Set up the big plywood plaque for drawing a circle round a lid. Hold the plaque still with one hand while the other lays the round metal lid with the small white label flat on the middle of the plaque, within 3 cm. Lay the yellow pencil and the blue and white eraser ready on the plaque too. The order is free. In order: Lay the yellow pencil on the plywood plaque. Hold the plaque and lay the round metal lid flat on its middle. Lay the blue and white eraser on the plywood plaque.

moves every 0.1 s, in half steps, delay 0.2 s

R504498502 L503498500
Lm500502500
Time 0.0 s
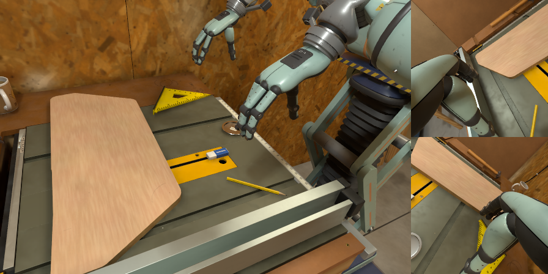C537 R514576451501600500410500457096t515488623i521606624m504606625r487607622e559499539 L535567355500600500591500542096t515512623i521394624m504394625r487393622e612533303

Li498500500m500519499r500511501
Li496500500m500544485r500542494
Li495500500m501554462r502563467
Lm502540457r503549448
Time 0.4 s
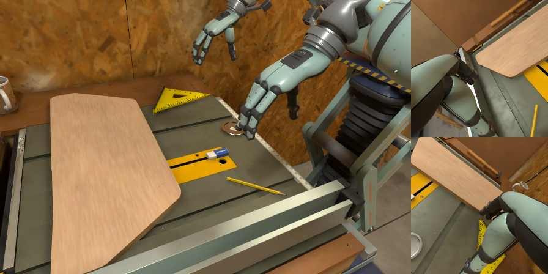C537 R514575451501600500410500457096t515488623i521606624m504606625r487607622e559498539 L535567355501600500591499542091t515512623i519395624m504418622r487411622e612533303

Li498500500m502516470r502522457
Lm501504488r501503478
Lm500501494r500500492
Li499500500m500500496r500499496
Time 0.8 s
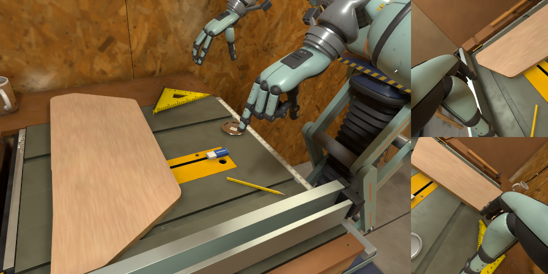C537 R514575451501600500410500457096t515488623i521606624m504606625r487607622e559498539 L535567355501600500591499542071t515512623i515395624m506456579r490461570e612533303

Rt500503501i500497501m500496500r500497500 L505512506500494500500t500497501i500504501m500500497
Rt500506502m500498500 L508534512500484500500t500493502i500507502
Rt500501500i500499500r500499500 L509554519500476500500t500490501i500509501
Rt500503501i500497501m500499500r500499500 L510566523500470500500t500489500i500510500
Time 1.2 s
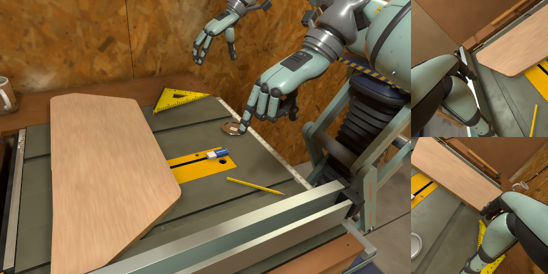C537 R514575450501600500410500457096t515491624i521603625m504604625r488604622e559498539 L535570356501600500588499547067t515509624i515399625m506456575r490460566e611535304

Rt500499500i500499500 L510572523500466500500t500491499i500510496
L511572522499464501500t500491494i500510491
Ri500501500 L511572522499466501500t500490488i500509487e467540532
L511572522500466500500t501489484i501509486e467522532
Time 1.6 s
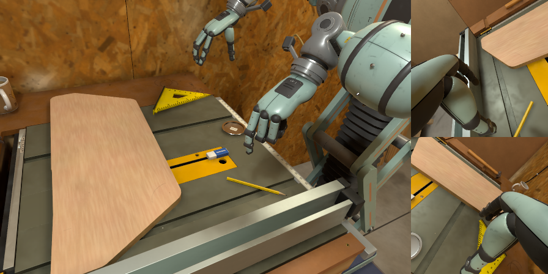C537 R514575451501600500410500457094t515492624i521599626m504603625r488603622e559498539 L537585360500600500574500567045t515495623i515414621m506457575r490460566e604544309

L510574520500466500500t500491487i501509491e465510533
L507574517500466500500t500491493i501509496e465504533
L508572515500466500500t501491498e465504536
L506572513500466500500t501495500i501505500e467500535
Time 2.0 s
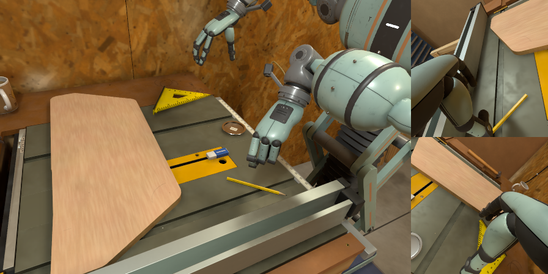C537 R514575451501600500410500457096t515491624i521601626m504603625r488603622e559498539 L538602364500600500555500584026t516482607i516426608m506457575r490460566e597546316

L505570509501470501500e474512531
L504562504501478501500e484528525
L504542502500488500500
L503516500t500499500
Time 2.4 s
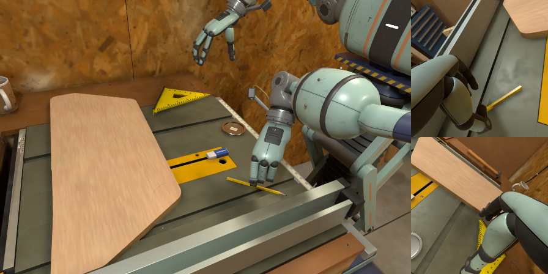C537 R514576451501600500410500457096t515491624i521601626m504603625r488603622e559498539 L539617365500600500535500594018t517477607i517431608m506457575r490460566e592549322

hold
Lt500498500
Lt500499499i500502499m500500499
Li499500500
R502498506
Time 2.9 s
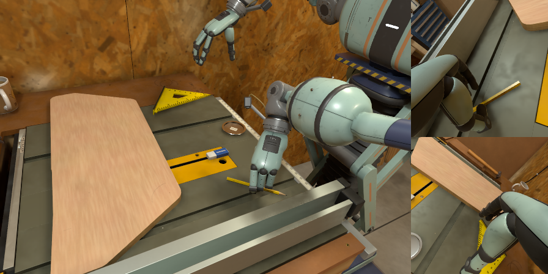C537 R514575451501600500410500457096t515491624i521601626m504603625r488603622e559498539 L539619365500600500533500594016t517475606i517432607m506457574r490460566e592550322

R504498507 L504496502
R507496507 L505496503
hold
R504498504
hold
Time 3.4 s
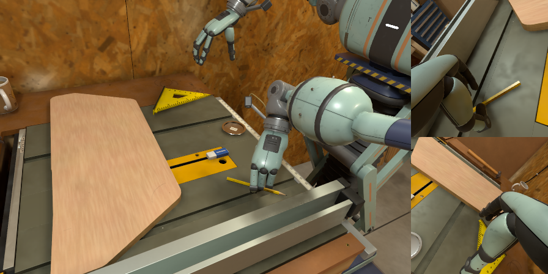C537 R514575451501600499410500457096t515491624i521601626m504603625r488603622e560499540 L539619365500600500533500594016t517475606i517431608m506457574r490460566e592550322

hold
R501498507
R499500514500502500500
R497502524500504503500
R494506535500504503500
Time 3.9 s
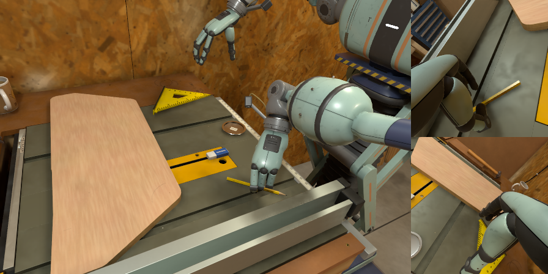C537 R514575452501600500410500457096t515491624i521601626m504603625r488603622e560500541 L539619365500600500533500594016t517475606i517431608m506457574r490460566e592550322

R492512545501506501500
R491516553501508501500e506524516
R494522556501508501500e510528520
R500528554500506500500e509528516
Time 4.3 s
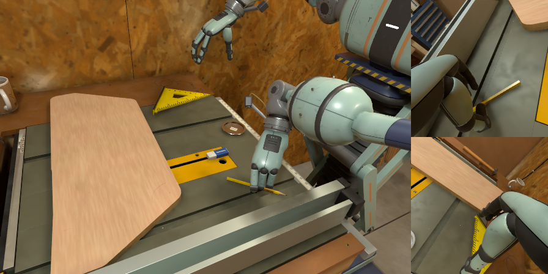C537 R512578458500600500408499460096t515491624i521601626m504603625r488603622e564508548 L539619365500600500533500594016t517475606i517431608m506457574r490460566e592550322

R506538549e506528513
R512544538500500497500e501546513
R517552522500498497500e491582511
R521558505500494497500e484620509
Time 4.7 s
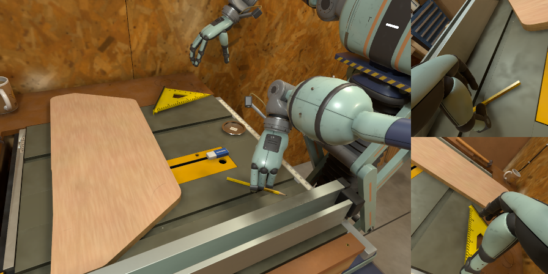C537 R511585467500600499407499463096t515491624i521601626m504603625r488603622e568516553 L539619365500600500533500594016t517475606i517431608m506457574r490460566e592550322

R525562489499488496500
R529558469497484497500e478664490
R534554451497482497500e476674479
R537546433496476498500e469664456
